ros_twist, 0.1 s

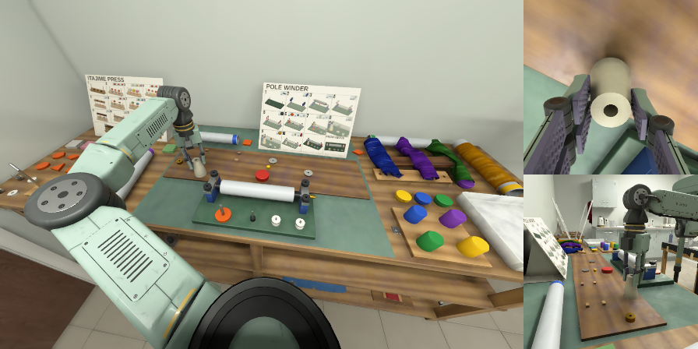R 756 278 77, 0 0 -100, 40 -92 0, 36. Base. Head 2 45. Camera 237 3 530, 71 2 -71, 3 -100 0

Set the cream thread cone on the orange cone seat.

twist: {linear: {x: 0.000, y: 0.000, z: 0.050}, angular: {x: 0.00, y: 0.00, z: 0.00}}
gripper: {position: 0.000}
cmd_vel: {linear: {x: 0.000, y: 0.000}, angular: {z: 0.00}}
head: {pan: 0.00, tilt: 0.00}
